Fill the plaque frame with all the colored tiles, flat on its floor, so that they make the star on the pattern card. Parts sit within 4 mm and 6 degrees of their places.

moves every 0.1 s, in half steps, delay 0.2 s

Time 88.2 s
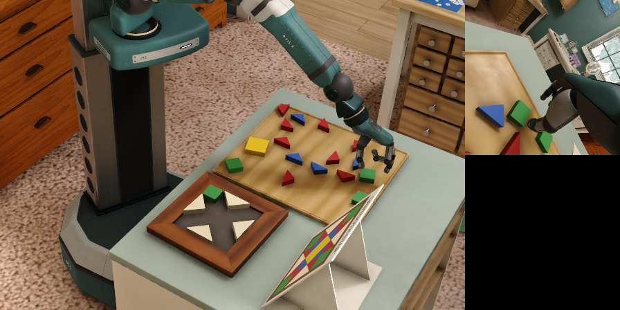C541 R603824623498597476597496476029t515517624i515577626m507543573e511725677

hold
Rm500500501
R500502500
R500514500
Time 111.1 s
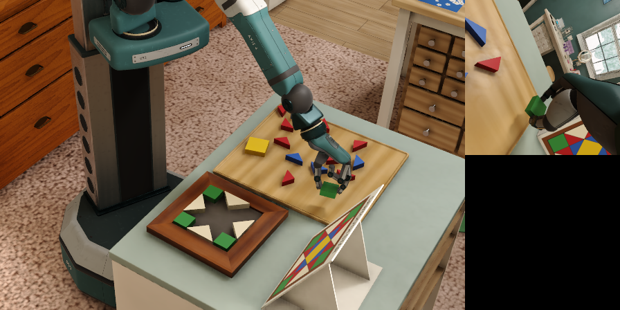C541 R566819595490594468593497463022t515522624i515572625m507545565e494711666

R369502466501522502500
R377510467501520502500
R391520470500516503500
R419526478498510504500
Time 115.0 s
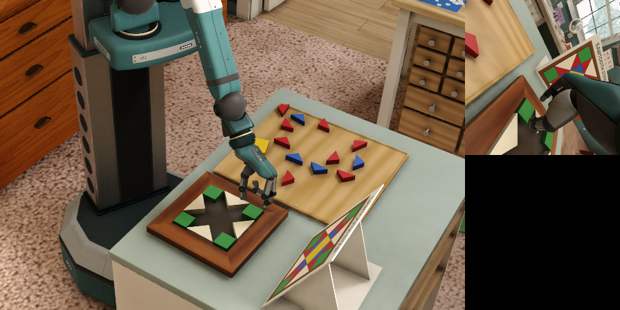C541 R525821585483594470583498444027t515518625i515576626m507544573e479703661

Rt500478500i505522500m498522542
Rt501475498i506521499m500555545
Rt501481497i506517497m501554530
Rm502537511
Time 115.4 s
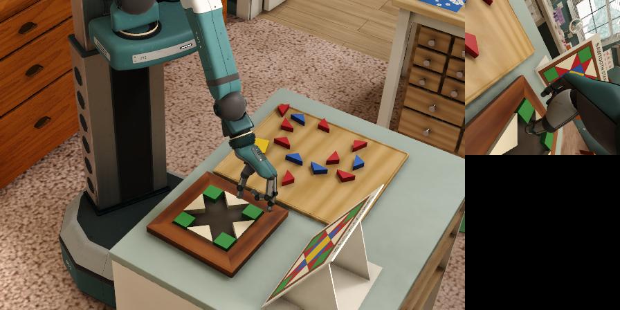C541 R525821585483594470583498444067t515498625i519597626m504563615e479704661

Rm501519500
Ri501503499
hold
hold
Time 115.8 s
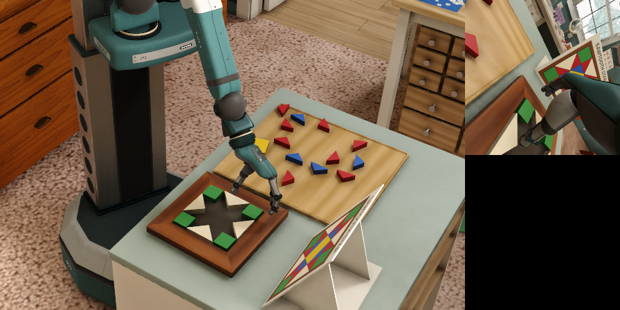C541 R525821585483594470583498444096t515488623i523602625m506605625e479704661

Rm500501500
hold
R501498504t500515501i501491500m500490500
R503492516502500499500t500518501i501489500m500487500
R510488536505502496500t500516501i500489500m500488500
R520492568508502493500t500514500i500490499m500488500
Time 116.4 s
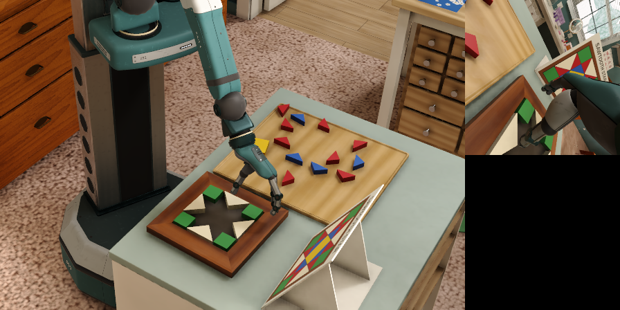C541 R526821585483594470583497444089t515495624i524598626m506601625e478703662

R527496594511502491500t500514500i500488500m500488500
R531500611512502489500t500513500i500488500m500488500
R534500617514502488500t500505500i500487500m500488500
R536500620514500488500t500502500i500495500m500490500
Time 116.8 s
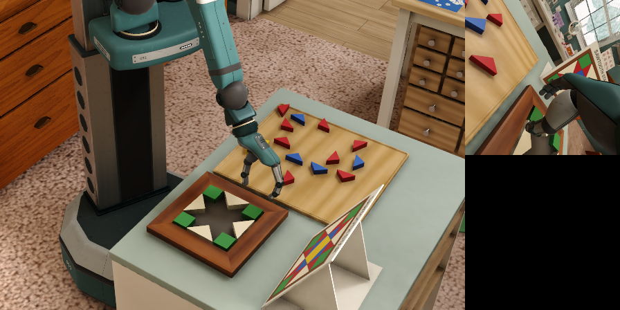C541 R530819603489597477582496443052t515516624i524582625m506584625e480697669

R537500621515498490500t500501500i500495500m500495500
R536500623515498490500t500502500i500497500m500496500
R536500623515496490500t500499500i500500501m501500500
R537500621516496491500t500503500i500498500m500497500
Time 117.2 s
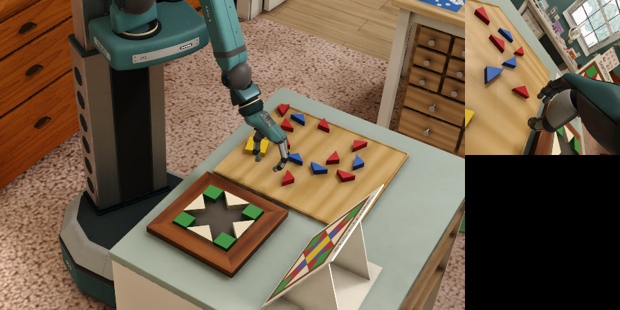C541 R537820625495599485582495443042t515518624i524575625m506575625e482692679

R539500623517494493500t500501500i500499500m500499500
R539500623517494493500t500503500i500497499
R537506621516494494500t500501500i500499500
R534516611515494492500i500501500
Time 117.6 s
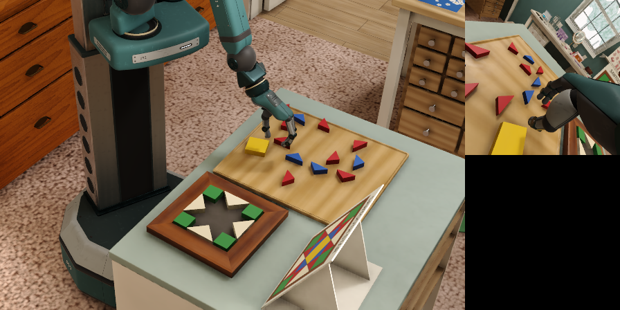C541 R543820650501600495583496445038t516520624i524573626m506573625e485689689

R528526593513494494500i500501500
R520528565510496496500
R513522539
R509510519
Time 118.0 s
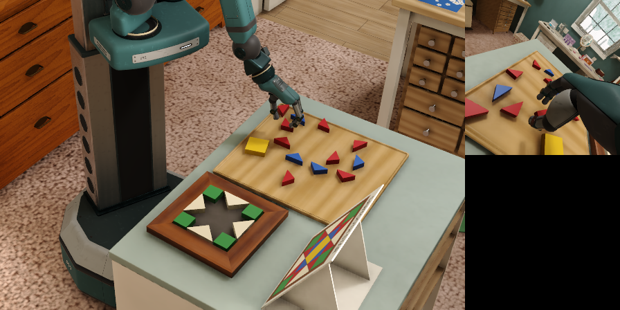C541 R549824671506600505585498448037t516520624i524573625m506573625e491690694

R504502507502500499500
hold
hold
R501516502
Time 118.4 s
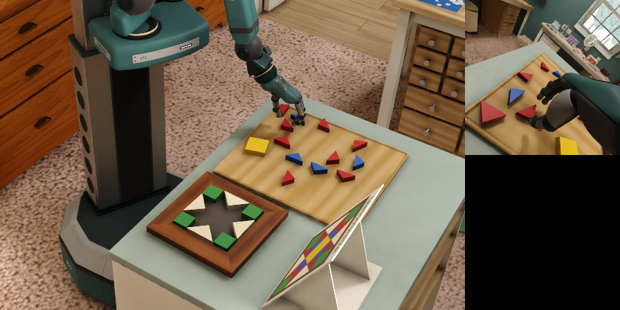C541 R550825673506600506586498448037t516520624i524573625m506573625e492691695

R501530502
R500536500
R497530500t500504500i500495500m500495500
R497518500
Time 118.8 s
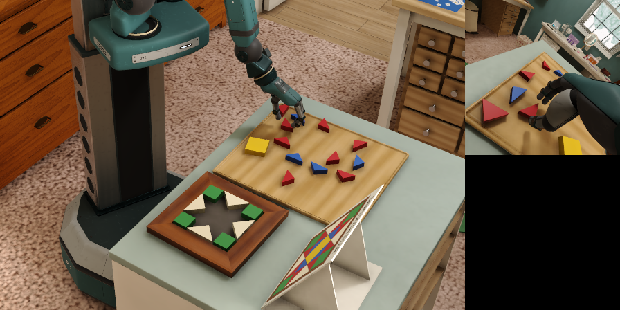C541 R551829674506600506586498448037t516520624i524573625m506573625e496695693

R500508500t500504500m500495500
Rt499504500i500497500m500497500
Rt500501500i500499500m500499500
Rt500504499i500498499m500498499
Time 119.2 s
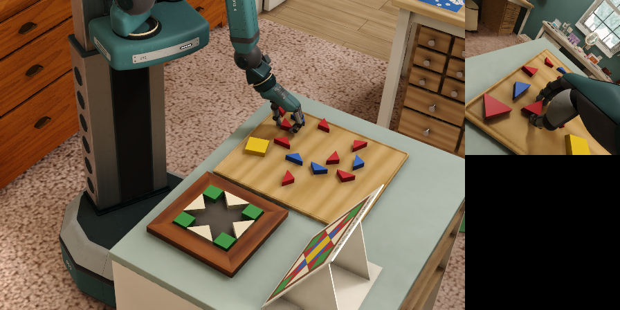C541 R550832674506600506586498448028t516524624i524568625m506567625e498696692

Rt500505499
Rt500506499i499496499m500497499
hold
hold
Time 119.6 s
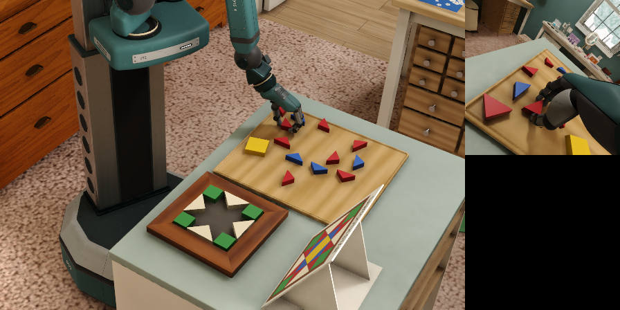C541 R550832674506600506586498448025t515527624i524568625m506566624e498696692

hold
R500484500
R499464498
R494442490500502500500m500499500
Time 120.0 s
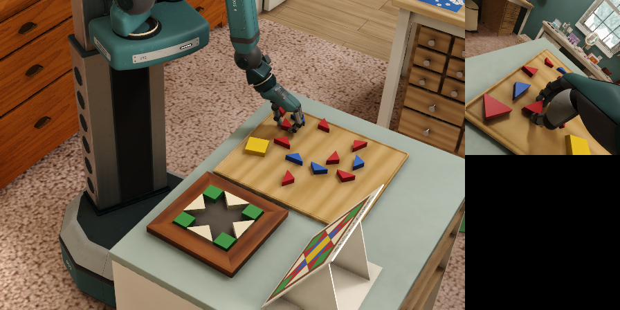C541 R550832674506600506586498448024t515527624i524567625m506565624e497696693

R486432475498504501500
R468450443494508502500
R451476410490512504500
R441496390490514506500
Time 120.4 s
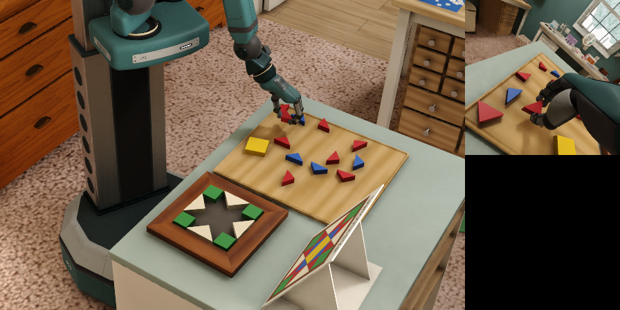C541 R547820668506600504584497446024t515527624i524567625m506565625e487688694

R438500384490516506500
R435500384488516508500
R433500381488514508500
R433500381489514509500
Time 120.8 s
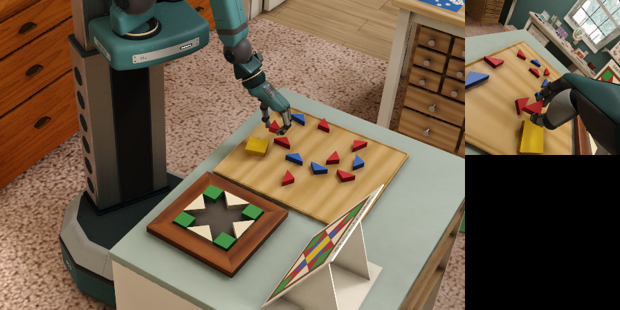C541 R536819646502600497578496437024t515527624i524567625m506565625e481688686

R433502381489514509500
R434500380489512509500
R434500380489510509500
R433500381491510511500
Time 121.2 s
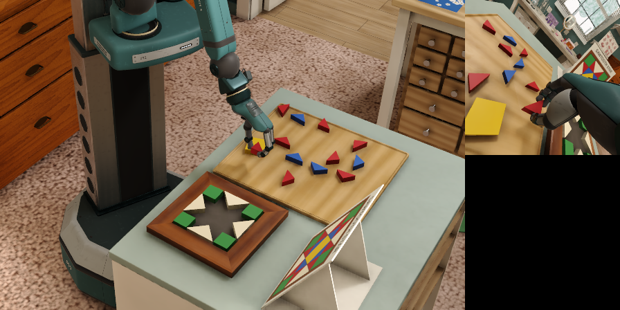C541 R525819625497600491573496431024t515527624i524567625m506565625e476690677

R432502384491508511500
R436508388491508511500
R444512400492506509500
R457516424495504507500
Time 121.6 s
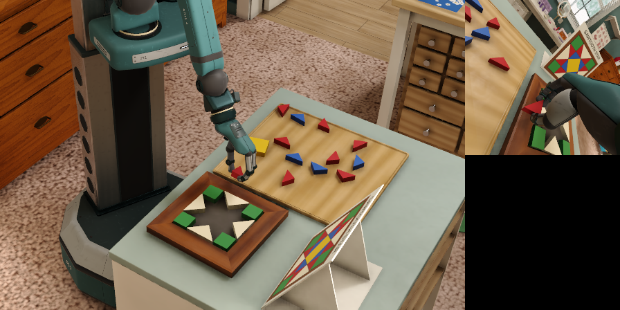C541 R511820599488598485568497427024t515527624i524567625m506565625e471694667

R471514451497502505500
R485510476497500503500
hold
hold
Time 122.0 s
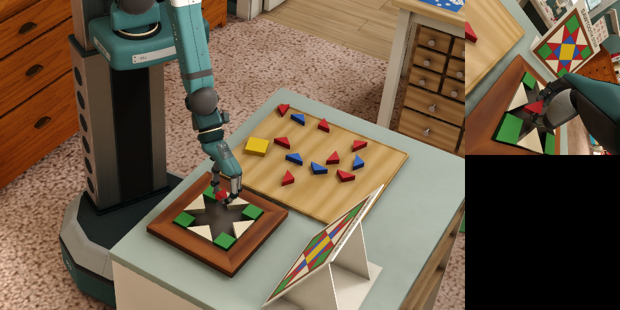C541 R505822588484597483567498426024t515527624i524567625m506565625e470699661

hold
R499510498
R499522498
R500528500
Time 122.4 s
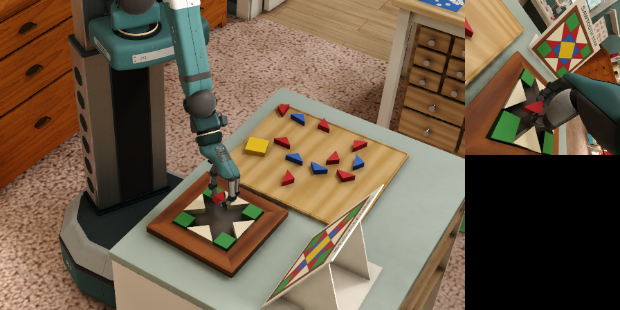C541 R504823587484597483567498426024t515527624i524567625m506565625e470699661

R500528500i500497500
R500524500t500501500i500499500
R500518500t500499500i500501500m500501500
R500510500t500496500i500503500m500504500
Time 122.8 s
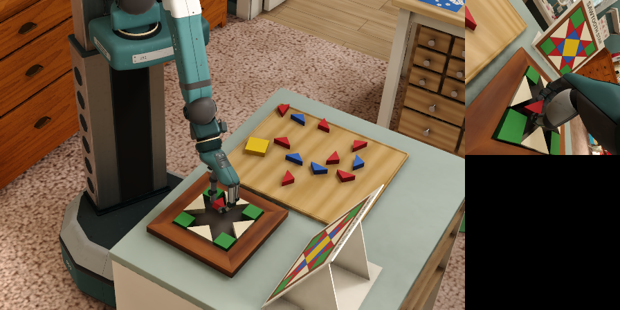C541 R504829587484597483567498426025t515526624i524567625m506565625e471703658

Ri500504500
R500500500
hold
Ri499500500m500502500
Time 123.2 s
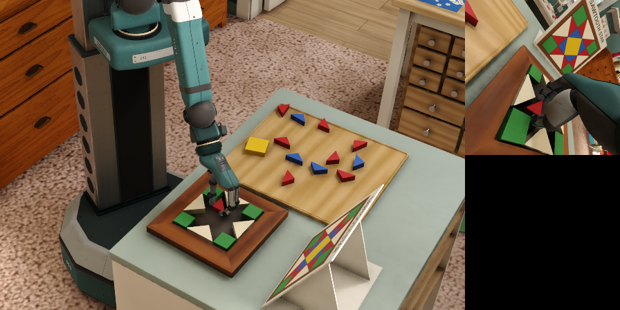C541 R504830587484597483567498426032t515523624i524571625m506569625e471704657

R500498500t500499500m500503500
R500486500i500500501
R500472497500502497500t500493500i500506500m500507500
R500466484499512490500t500486501i501514500m500514501
R501470467498524480500
R502484451498534470500t500491500
